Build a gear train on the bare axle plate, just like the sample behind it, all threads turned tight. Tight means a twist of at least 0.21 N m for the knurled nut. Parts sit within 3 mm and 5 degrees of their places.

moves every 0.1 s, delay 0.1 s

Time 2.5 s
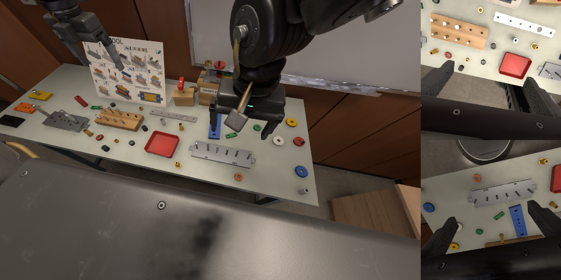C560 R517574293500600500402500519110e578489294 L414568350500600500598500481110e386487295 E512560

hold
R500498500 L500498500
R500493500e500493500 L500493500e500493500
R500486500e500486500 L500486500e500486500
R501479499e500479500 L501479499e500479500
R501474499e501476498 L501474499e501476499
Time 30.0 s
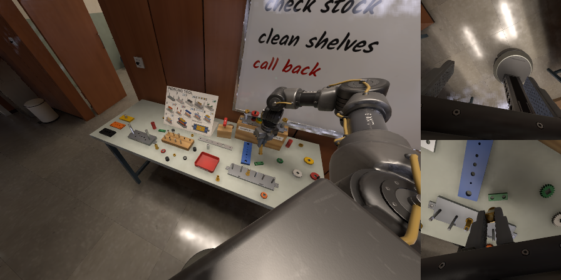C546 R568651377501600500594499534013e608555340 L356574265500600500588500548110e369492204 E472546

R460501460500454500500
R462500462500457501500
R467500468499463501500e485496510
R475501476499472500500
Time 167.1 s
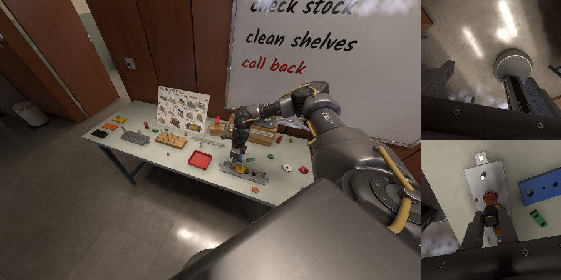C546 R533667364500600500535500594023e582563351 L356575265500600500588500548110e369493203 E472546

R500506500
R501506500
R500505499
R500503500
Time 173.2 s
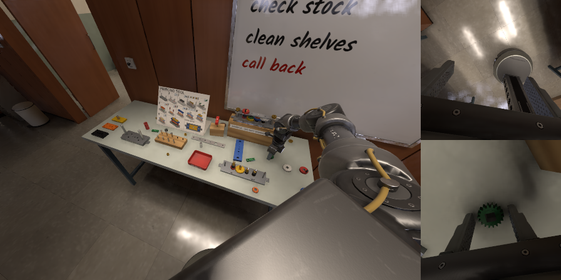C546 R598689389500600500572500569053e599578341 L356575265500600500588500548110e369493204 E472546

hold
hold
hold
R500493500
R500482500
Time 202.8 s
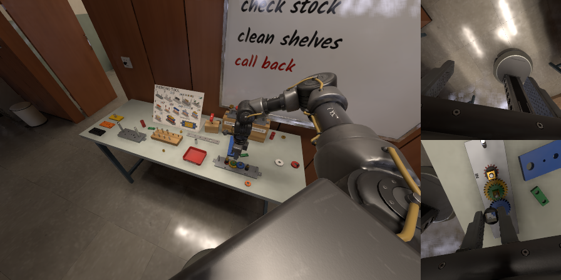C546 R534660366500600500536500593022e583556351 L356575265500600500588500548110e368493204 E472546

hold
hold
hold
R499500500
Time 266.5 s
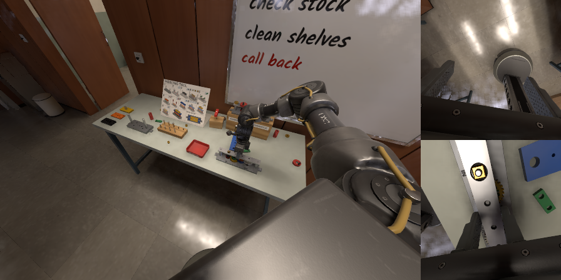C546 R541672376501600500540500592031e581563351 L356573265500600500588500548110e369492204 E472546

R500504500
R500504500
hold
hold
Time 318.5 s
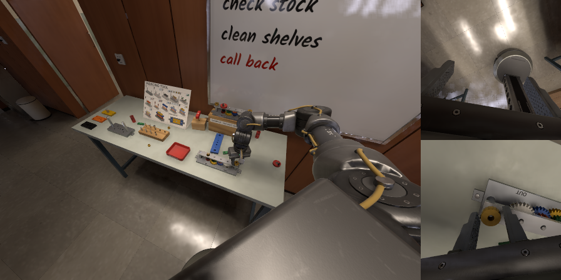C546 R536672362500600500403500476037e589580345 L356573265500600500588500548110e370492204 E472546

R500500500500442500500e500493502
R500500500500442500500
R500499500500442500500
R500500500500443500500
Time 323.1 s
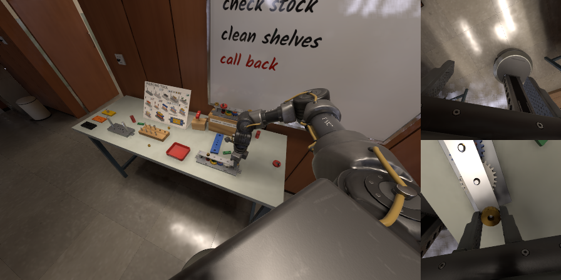C546 R536672362500600500559500581028e585568350 L356573265500600500588500548110e370492204 E472546

R500500500500559501500
R500500500500559500500e503505498
R500500500500558500500
R500500500500557500500
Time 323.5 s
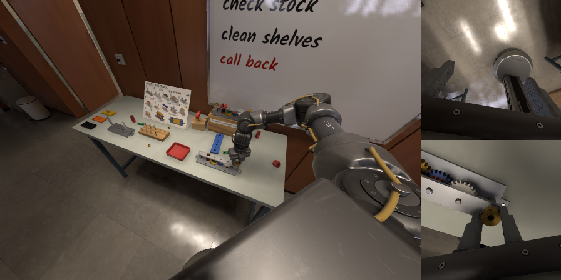C546 R536672362500600500599500514028e587571348 L356573265500600500588500548110e370492204 E472546

R500500500500558500500
R500500500500558501500
R500500500500558501500e501503499
R500500500500558501500
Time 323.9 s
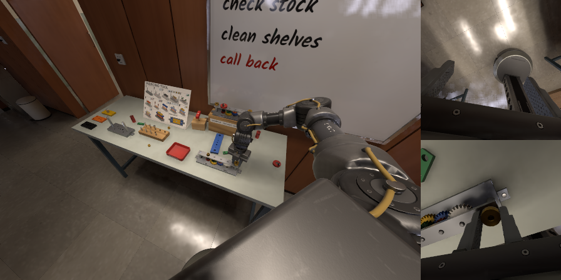C546 R536672362500600500579500439028e588574347 L356573265500600500588500548110e370492204 E472546

R500500500500558500500
R500500500500558500500
R500500500500558501500
R500500500500558501500
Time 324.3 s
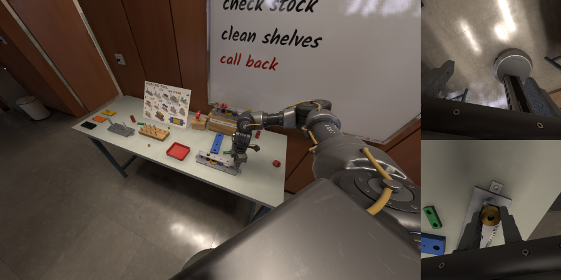C546 R536672362500600500510500401028e588576347 L356573265500600500588500548110e370492204 E472546

R500500500500558500500
R500500500500558500500e500504499
R500500500500558500500
R500500500500558501500
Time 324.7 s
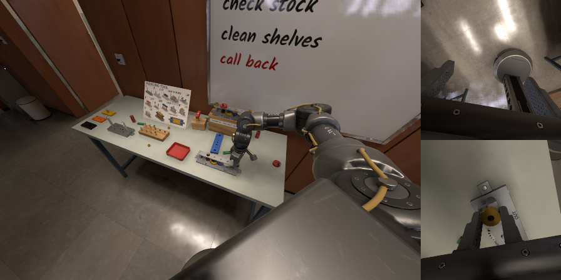C546 R536672362500600500436500423028e589578346 L356573265500600500588500548110e370492204 E472546

R500500500500558501500
R500500500500554500500
R500500500500536500500
hold
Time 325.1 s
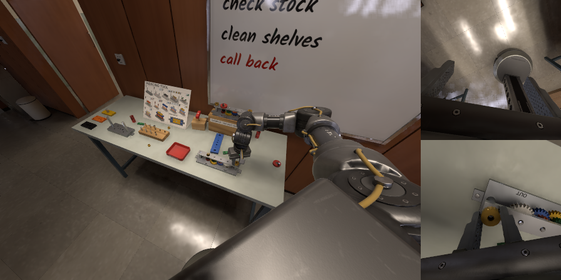C546 R536672362500600500400500492028e589581345 L356573265500600500588500548110e370492204 E472546

R500500500500503500500
hold
hold
R500500500500500500510
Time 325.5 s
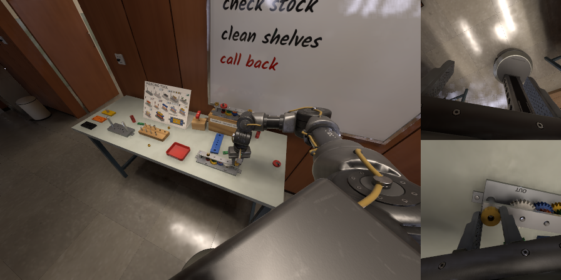C546 R536672362500600500400500495028e590581345 L356573265500600500588500548110e370492204 E472546

R500500500500500500509
hold
hold
R500500500500488500500e499495502
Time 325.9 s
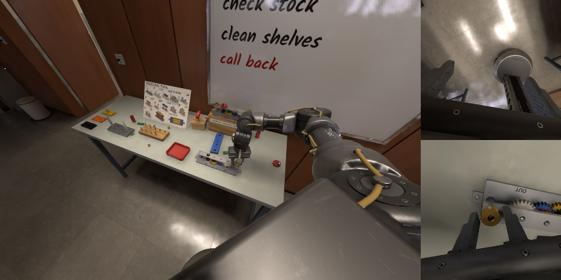C546 R536672362500600500400500495037e590581345 L356573265500600500588500548110e370492204 E472546

R500500500500466500500
R500499500500449500500
R500499500500442500500
R500500500500441500500
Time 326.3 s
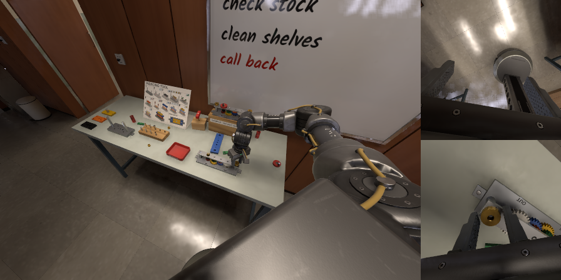C546 R536672362500600500414500449037e589580345 L356573265500600500588500548110e370492204 E472546

R501500499500441500500
R500500500500442500500e498492503
R500500500500442500500
R500500500500441500500
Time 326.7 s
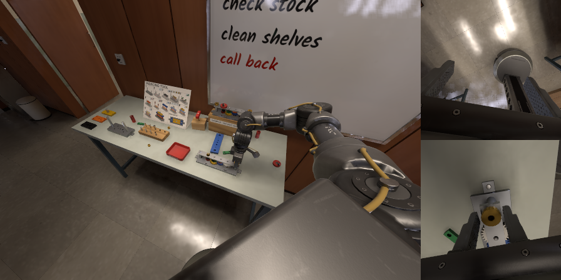C546 R536672362500600500478500403037e589578346 L356573265500600500588500548110e370492204 E472546

R500500500500441500500
R500499500501442500500
R500500500501442500500e497492503
R500500500501441500500
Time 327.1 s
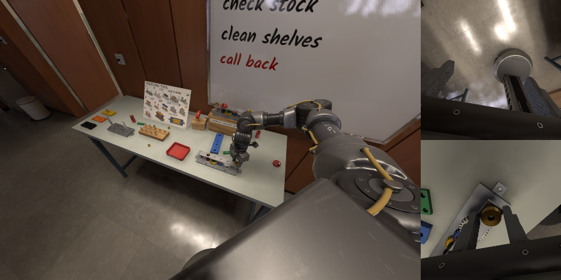C546 R536672362500600500563501423037e588575347 L356573265500600500588500548110e370492204 E472546

R500500500500441499500
R500499499500441499500
R500500500500442500500
R500500500500441500500e497491503
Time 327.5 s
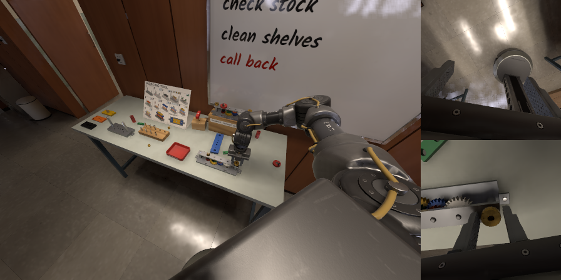C546 R536672362500600500599500483037e587573348 L356573265500600500588500548110e370492204 E472546

R500500500500441500500
R500499500500441500500
R500500500500442500500
R500500500500454500500
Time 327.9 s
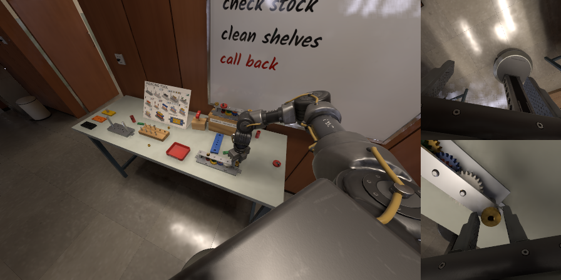C546 R536672362500600500580500560037e586569349 L356573265500600500588500548110e370492204 E472546

R500500500500476500500
hold
hold
hold
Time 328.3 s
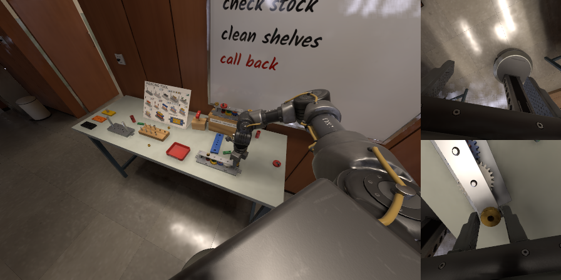C546 R536672362500600500558500582037e585569349 L356573265500600500588500548110e370492204 E472546

R500499500500500500482
hold
hold
hold
hold
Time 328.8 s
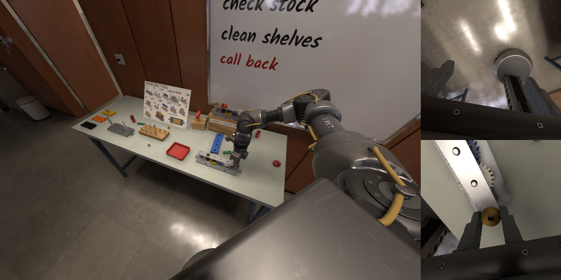C546 R536672362500600500557500582029e585568349 L356573265500600500588500548110e370492204 E472546

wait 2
R500501500
R500501500500512500500
R500501500500534500500e501503499
R500501500500551500500
R500501500500558500500
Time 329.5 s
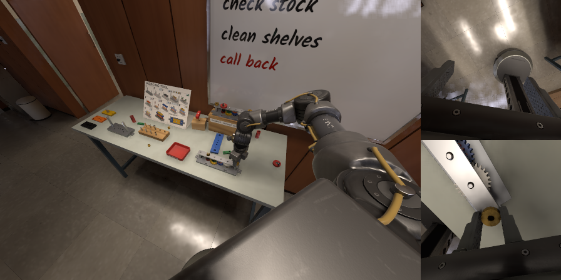C546 R536672362500600500572500570029e586569349 L356573265500600500588500548110e370492204 E472546

R500501500500559500500
R500501500500559500500e503505498
R500501500500559500500
R500501500500559500500
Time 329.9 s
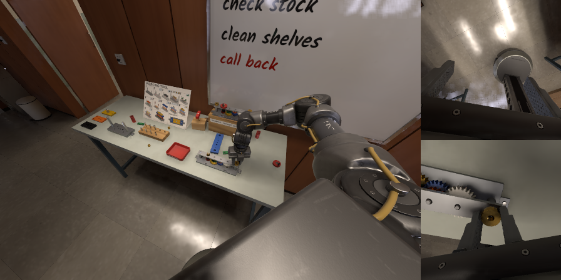C546 R536672362500600500600500496029e587572348 L356573265500600500588500548110e370492204 E472546

R500501500500559500500
R500500500500559500500
R500500500500559500500e502505498
R500500500500559500500
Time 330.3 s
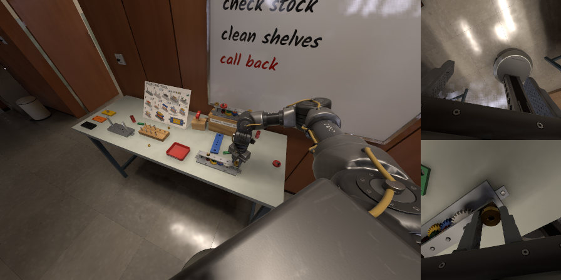C546 R536672362500600500558500419029e588575347 L356573265500600500588500548110e370492204 E472546

R499500500500555500500
R499500500500546501500
R499500500500539501500
R499500500500536500500
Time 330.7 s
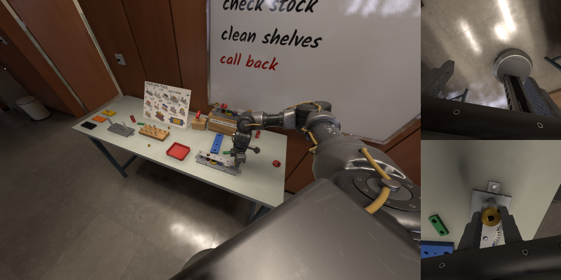C546 R536672362500600500497500400029e589577346 L356573265500600500588500548110e370492204 E472546

R499500500500537500500e500501500
R500500500500537500500
R500500501500537500500
R500500501500537500500
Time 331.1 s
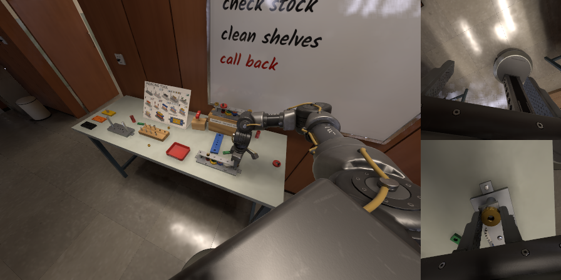C546 R536672362500600500450500414029e589578346 L356573265500600500588500548110e370492204 E472546

R500500501500537500500
R500500500500538500500
R500500500500530500500
R500500500500517500500
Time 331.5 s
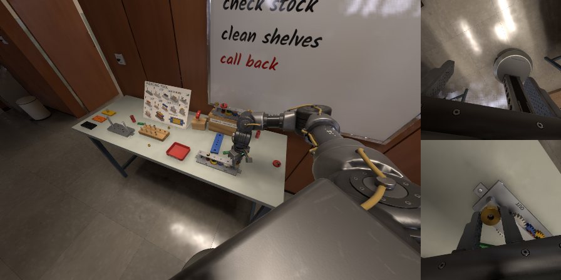C546 R536672362500600500415500448029e589580345 L356573265500600500588500548110e370492204 E472546

R500500500
hold
hold
R500500500500511500500
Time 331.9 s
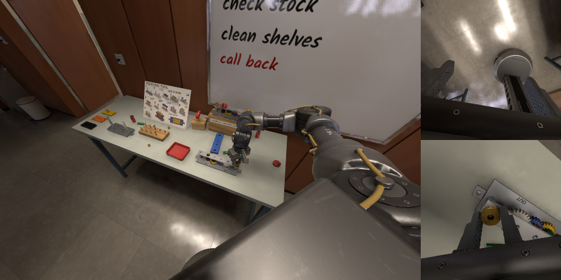C546 R536672362500600500408500460028e589580345 L356573265500600500588500548110e370492204 E472546

R500500500500520500500
R500500500500518500500
hold
hold
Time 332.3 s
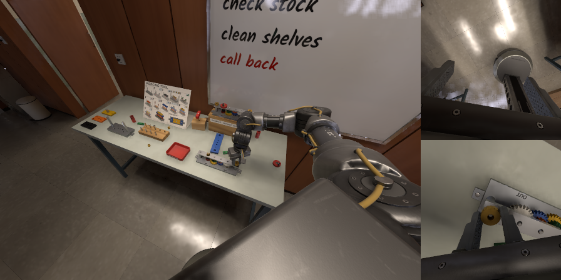C546 R536672362500600500403500477029e589581345 L356573265500600500588500548110e370492204 E472546

hold
R500500499500502500510
hold
R500500499500501500500
hold
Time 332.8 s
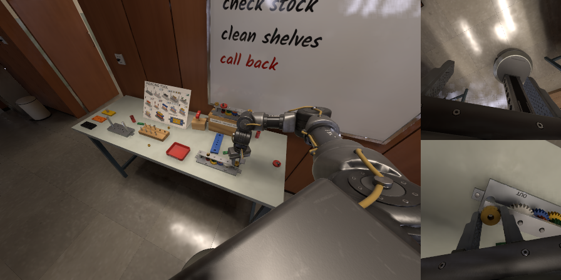C546 R536672362500600500402500479037e589581345 L356573265500600500588500548110e370492203 E472546

R500495500e501492502
R500485500e502482504
R504475501500495500504e505473505
R510471502500485500500e511471502
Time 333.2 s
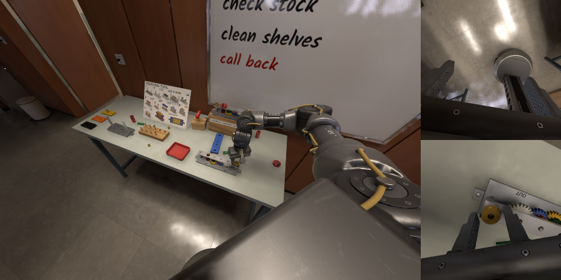C546 R536668362500600500402500479043e590575346 L356573265500600500588500548110e370492203 E472546

R517477503500472500500e516476498
R524487504500462500500e519484494
R529497505500455500500e521491491
R531500506500453500500e521492490
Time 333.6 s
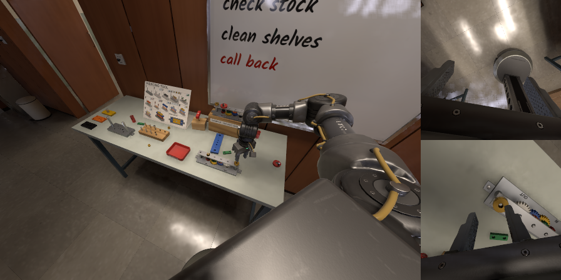C546 R544661363500600500419500441043e598568345 L356573265500600500588500548110e370492204 E472546

R530501507500453500500
R530500507500452499500
R530500505500452499500
R529499505500453500500
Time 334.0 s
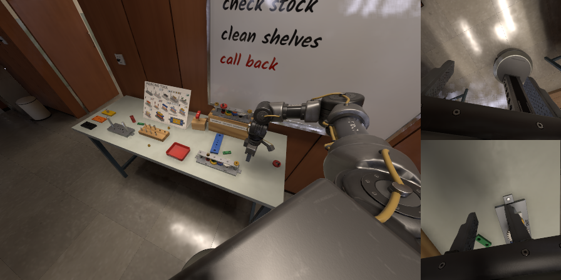C546 R554661366500600500464500407043e603566341 L356573265500600500588500548110e370492203 E472546

R530500506500453500500
R530500506501452500500
R529500506501453500500
R528500506500455500500
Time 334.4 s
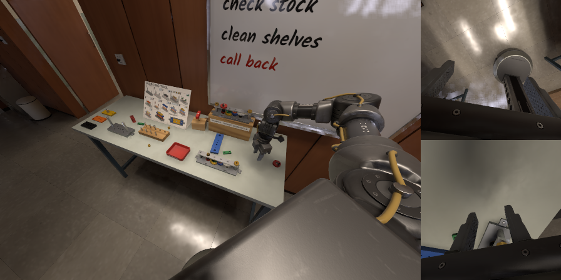C546 R566661368500600500528500404043e610564337 L356573265500600500588500548110e370492204 E472546

R524500505500462500500
R518500503500471500500
R511499502501483500500
R504499501501492499500
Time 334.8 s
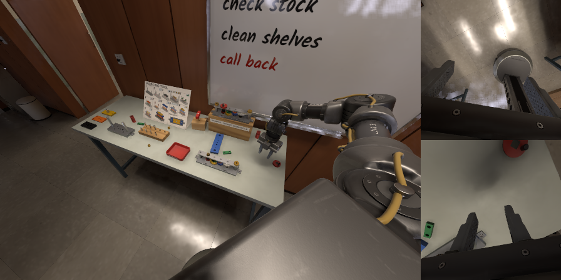C546 R576661370499600500573500432043e615563334 L356573265500600500588500548110e370492204 E472546

R501500500
hold
hold
hold
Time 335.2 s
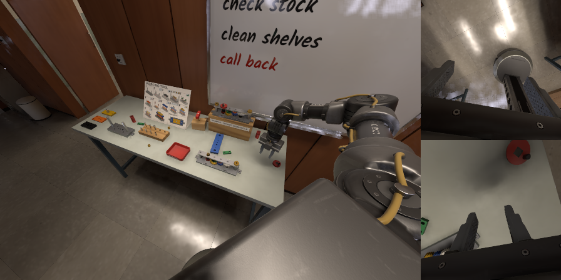C546 R577661371500600501578500437043e615563333 L356573265500600500588500548110e370492204 E472546

B500500506
B500500517
B500500532
R497499500 L498501498 B500500543
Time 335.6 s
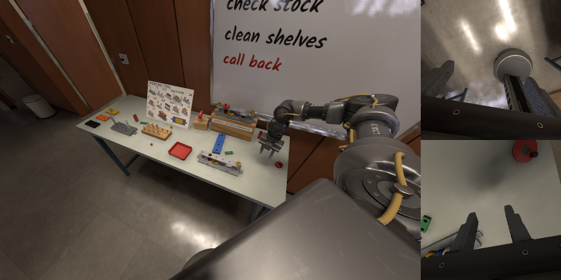C546 R577661370500600501578500437043e616563332 L356573265500600500588500548110e369492205 E472546

B500500555
B500500563
R499499500 L499500498 B500500571
B500500575
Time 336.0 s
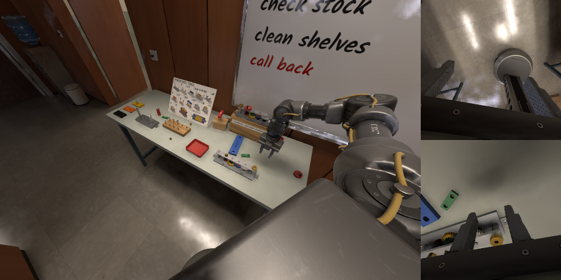C546 R577661371500600501578500437043e618563331 L356573264500600500588500548110e370492207 E472546

B500500579
R499500500 B500500580
B500500578
B500500575
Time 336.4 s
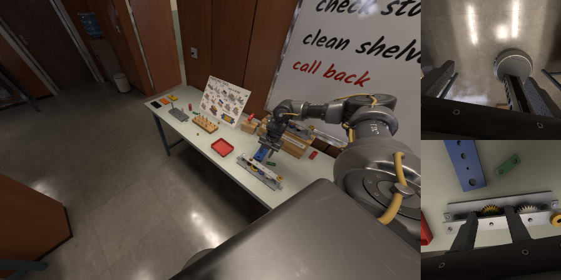C546 R576661371500600501578500437043e618563330 L356573264500600500588500548110e369492207 E472546

B500500569
B500500562
R502500499 B500500553
B500500542
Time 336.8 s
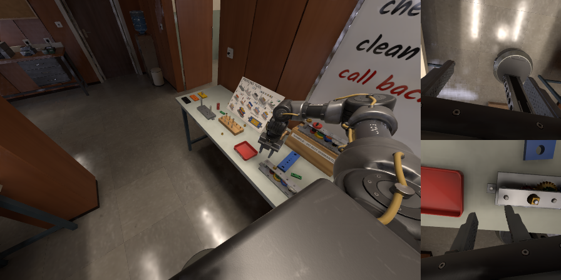C546 R576661371500600501578500437043e617563332 L356573264500600500588500548110e370492206 E472546

L501499501 B500500530
R501500500 B500500516
R503500500 L502499502
L502500502 B503500499
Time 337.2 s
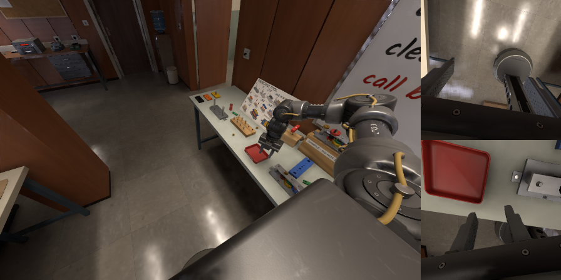C546 R577661371501600501578500437043e616563334 L356573264500600500588500548110e370492204 E472546

B508500498
B514500497
R498501501 B519500496
R498501501499500500500 B524500494
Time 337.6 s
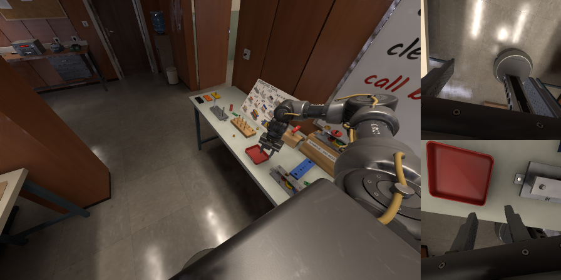C546 R577661371500600501578500437043e615563333 L356573265500600500588500548110e370492203 E472546

B528500494
B532500493
B537500492
B542500491
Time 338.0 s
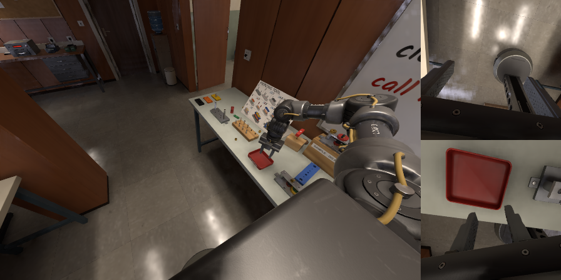C546 R577661371500600500578500437043e616563332 L356573265500600500588500548110e370492202 E472546

B546500491
B550500490
B554499490
B558499489
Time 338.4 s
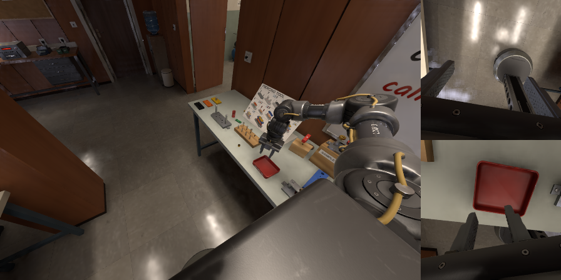C546 R577661371500600500578500437043e616563331 L356573265500600500588500548110e371492201 E472546

B560499490
B563499490
B566499488
B569499488
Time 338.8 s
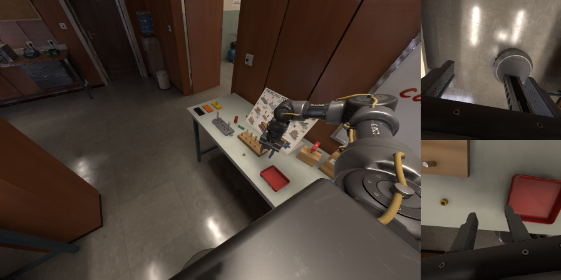C546 R577661371500600500578500437043e616563331 L356573265500600500588500548110e371492200 E472546

B572499488
B573499487
B575499486
B576499486
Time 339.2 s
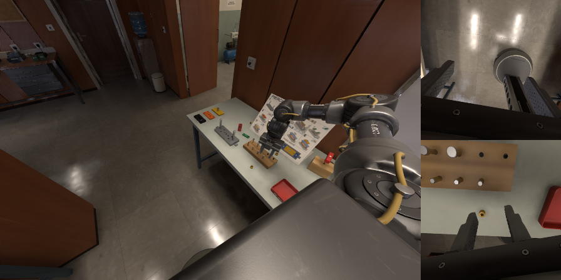C546 R577661370500600500578500437043e617563330 L356573265500600500588500548110e372492199 E472546

B577499487
B577499486
B578499486
R500500500 B579499486
